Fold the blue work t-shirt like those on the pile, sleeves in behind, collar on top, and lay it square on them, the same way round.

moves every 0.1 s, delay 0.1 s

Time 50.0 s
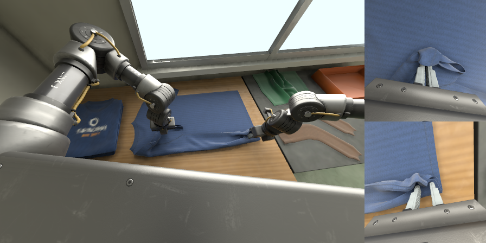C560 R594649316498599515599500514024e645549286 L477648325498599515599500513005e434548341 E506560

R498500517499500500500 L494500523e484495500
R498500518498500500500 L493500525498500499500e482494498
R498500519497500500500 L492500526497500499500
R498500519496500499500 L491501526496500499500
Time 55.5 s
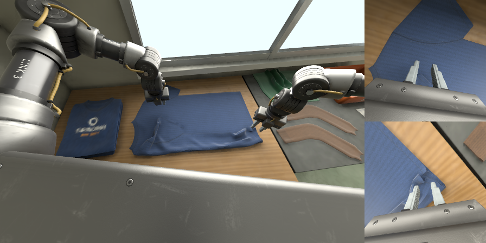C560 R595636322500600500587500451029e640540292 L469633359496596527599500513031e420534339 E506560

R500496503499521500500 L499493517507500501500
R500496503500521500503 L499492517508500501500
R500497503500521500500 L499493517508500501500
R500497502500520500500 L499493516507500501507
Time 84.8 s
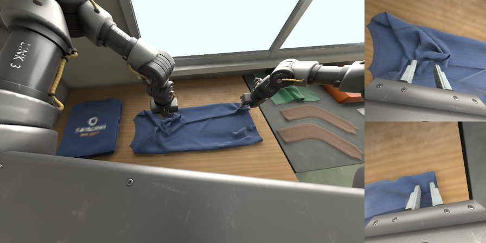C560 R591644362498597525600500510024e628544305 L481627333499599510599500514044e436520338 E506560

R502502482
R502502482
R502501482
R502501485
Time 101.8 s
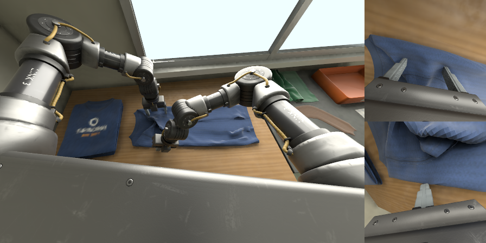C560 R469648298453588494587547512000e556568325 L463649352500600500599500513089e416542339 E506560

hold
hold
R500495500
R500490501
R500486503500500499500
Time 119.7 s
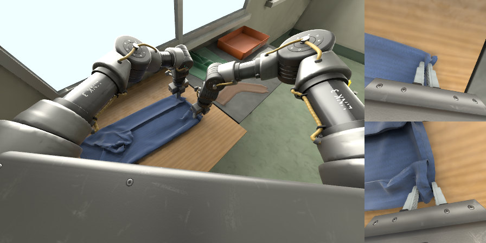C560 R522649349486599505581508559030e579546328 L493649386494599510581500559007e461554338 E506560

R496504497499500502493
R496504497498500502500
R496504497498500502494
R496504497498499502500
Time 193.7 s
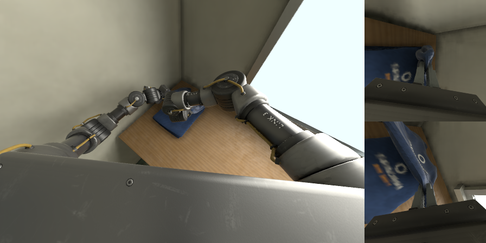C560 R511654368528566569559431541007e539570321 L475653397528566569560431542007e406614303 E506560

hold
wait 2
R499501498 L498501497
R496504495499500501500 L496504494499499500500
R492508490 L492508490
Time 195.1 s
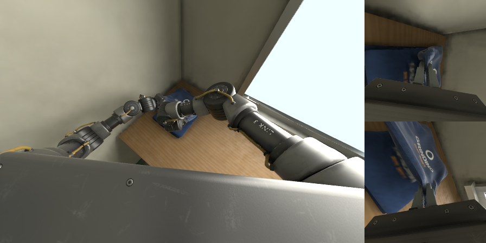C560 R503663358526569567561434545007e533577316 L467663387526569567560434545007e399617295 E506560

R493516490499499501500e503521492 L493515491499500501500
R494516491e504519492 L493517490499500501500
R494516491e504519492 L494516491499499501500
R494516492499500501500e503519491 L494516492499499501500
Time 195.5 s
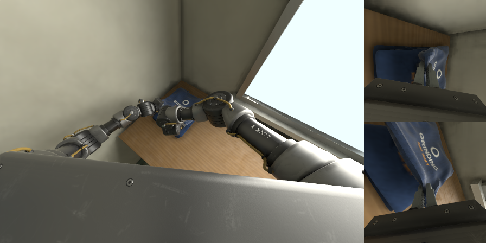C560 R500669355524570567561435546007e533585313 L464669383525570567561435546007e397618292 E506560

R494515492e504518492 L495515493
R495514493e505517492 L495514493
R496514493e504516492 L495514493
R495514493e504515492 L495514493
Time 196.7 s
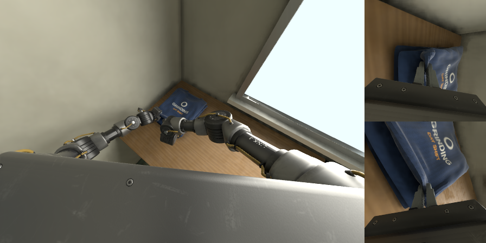C560 R496684348523572566562437547007e536599305 L459683377523572566562437547007e396621286 E506560

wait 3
L500500499
hold
hold
Re506504499
Re514511496
R500501499e520517494
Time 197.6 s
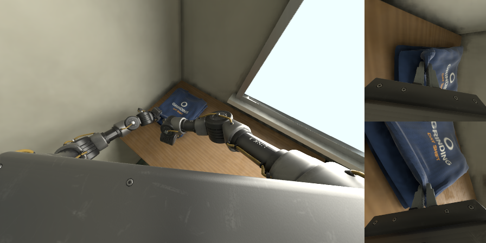C560 R496683348523572566561437547007e536600305 L459684377523572566562437547007e396621286 E506560

Re522519493
Re522517493
Re521516492
Re519514492
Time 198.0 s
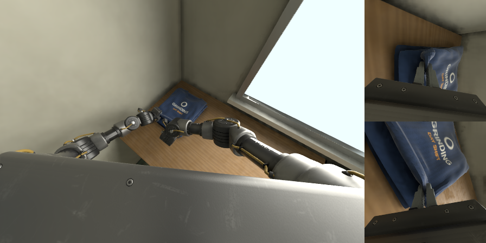C560 R495684348523572565562437547007e544606302 L459683377523572566562437547007e396621286 E506560

Re516513492
Re514511493
Re512510493
R499500499 L499500498
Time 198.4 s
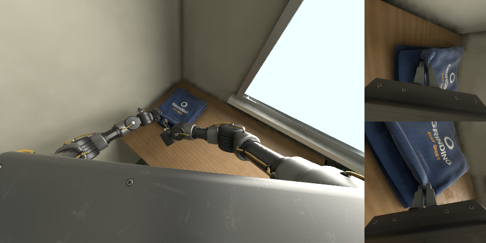C560 R496684348524572565562437547007e550611299 L459683377523572566562437547007e396621286 E506560

R498500497 L497501497
R496501494 L495502494
R495502492 L494502493
R495502492 L494502492
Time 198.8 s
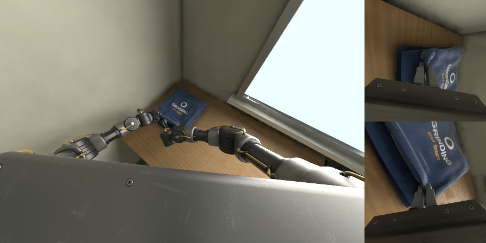C560 R495684347523572566562437547007e551613298 L458684375523572566562437547007e395621285 E506560

R495502492 L495502492
R495502493 L496502493
R495503494 L496503494
R496504494 L496504494
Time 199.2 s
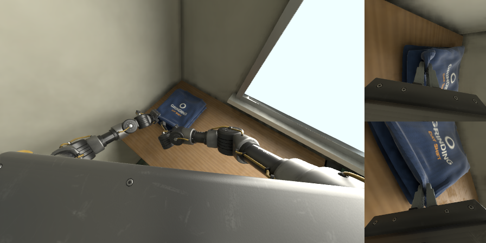C560 R493685345523572566561437547007e549614297 L457684373523572566562437547007e393621283 E506560

R496504494 L496505494
R497504494 L496505495
R497504495 L497504495
R498504496 L497504496
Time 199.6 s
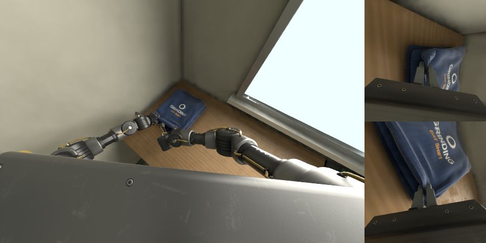C560 R492686343523571566561437547008e547614296 L455686371523571566562437547007e392621282 E506560

R498504497 L498504497
hold
hold
L499503498
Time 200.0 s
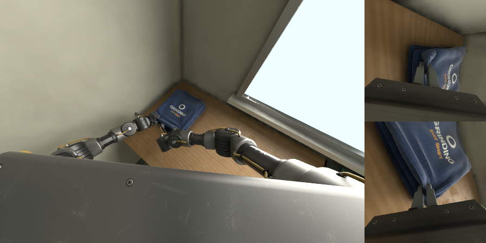C560 R491687342524571566561436547008e546614295 L455686370524571566561436546008e391621281 E506560

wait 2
R499500498 L499501498
R499499498499500501508 L499500498499500501508
R499497498 L499498498
R499496499499500501515 L499496499499500500515
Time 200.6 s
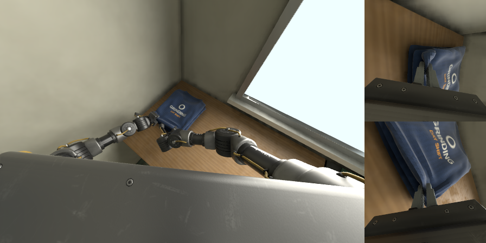C560 R491686342524571566561436547008e547614295 L455686370523571566562436547009e391621281 E506560

R499496499 L499496499
R499496499499500500518 L499497499499500500504
R498497497500500500500 L499497498
R498497496 L498497497
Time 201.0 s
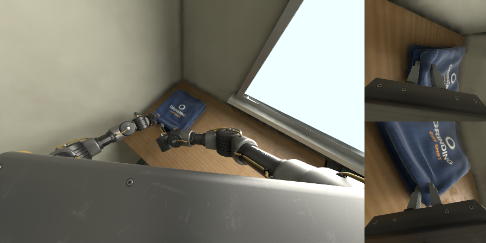C560 R491684341523572566561437547025e548614295 L454685369523572565562437547026e390620281 E506560

R497499495 L497498496
R496499495 L496498495
R495500494499500501500 L495499494500500501500
R494499493 L494500492
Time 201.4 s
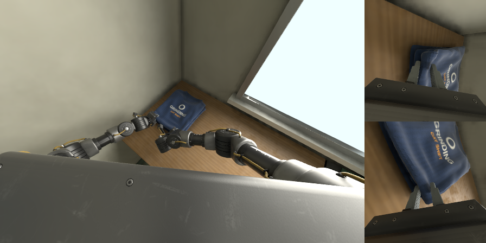C560 R489684340523572566562437547025e547615295 L453684368523572565562437547026e389620280 E506560

R493499492499499501500 L494500491499499501500
R493499491499499501500 L493499491498499501500
R493500490498499501500 L493499491
R493500490498500501500 L493499491498500501500
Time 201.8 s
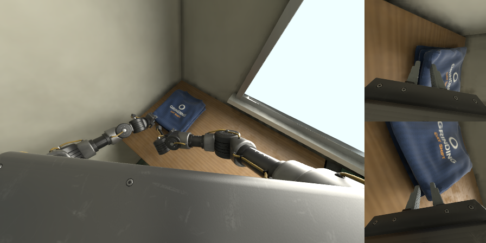C560 R487684336521573565562439549025e546615294 L450684365521573564562439549026e386619278 E506560

R493498491498499502500 L493498491498499502500
R493495491497499503500 L492495492497498503500
R493491491496499503500 L493492490496498503500
R493489491495499503500 L493489490496498504500
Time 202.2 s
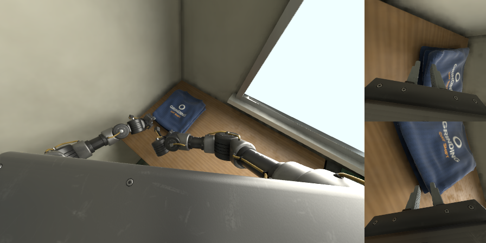C560 R484683333519576562563442552025e546617292 L448683361519576562563442552026e384618276 E506560

R493488491496498503500 L493487491496499504500
R494488492496498504500 L493487492496499504500
R495489494497498503500 L495490494496499503500
R497493496497499502500 L497493496497499502500
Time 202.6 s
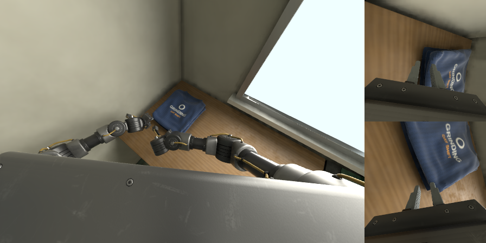C560 R481678330514580558564448556025e548619290 L445678358514580558565448556026e381615277 E506560

R498496498 L499496498498499501500
R500499499
hold
hold
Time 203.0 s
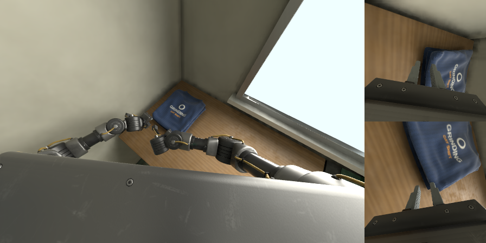C560 R481677329512581557565450558025e549620289 L444676357512581557565450558026e381615277 E506560

hold
R501497498500500500504 L500497499500500500504
R502493496500500500514 L500494497500500500514
R504487492499500501500 L499489494
R506482489499500501519 L498485491500500500515
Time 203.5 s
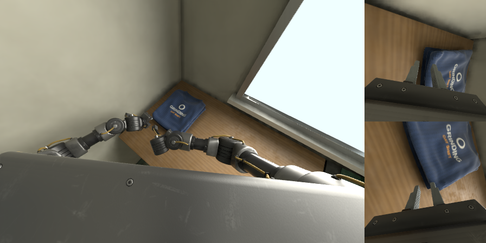C560 R481676328512581557565450558034e549621288 L444675356512582557565450558037e380615277 E506560

R507478485499500501500 L497480489
R508475484499499501513 L497478488500500500513
R508474484e510510485 L497476488
R509474485499500500510e508509486 L497477488500500500510
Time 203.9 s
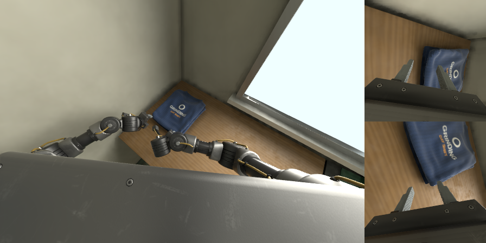C560 R483668323510583555565452559065e553625283 L443668353512581557565450558065e377612276 E506560

R508476485499500500500 L497479490
R507479487499500501504 L498482491500500500504
R505485490 L498486493
R504489494 L499490495
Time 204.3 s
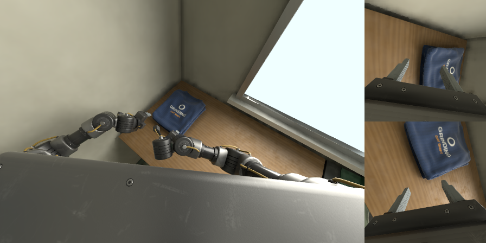C560 R486658317509584554565454560079e555628278 L442660348512581557565450557079e374610277 E506560

R502494496
hold
L500500500
hold
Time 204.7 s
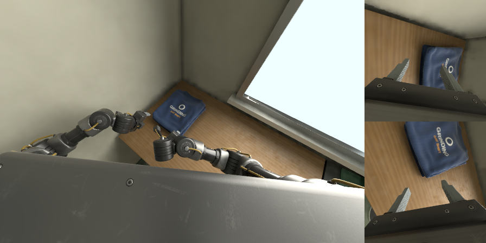C560 R487655315509584554565454560079e555629276 L442658347512581557565450558079e374608278 E506560

hold
hold
hold
hold
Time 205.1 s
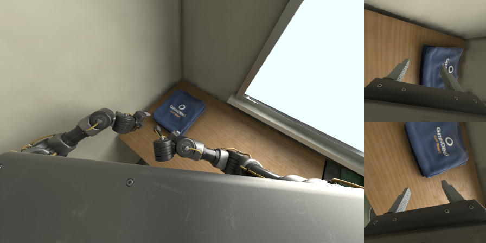C560 R487655315509584554565454560079e555629276 L442658347512581557565450558079e374608278 E506560

hold
hold
hold
hold
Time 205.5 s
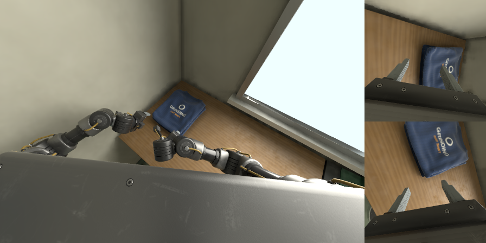C560 R487655315509584554565454560079e555629276 L442658347512581557565450558079e374608278 E506560

done
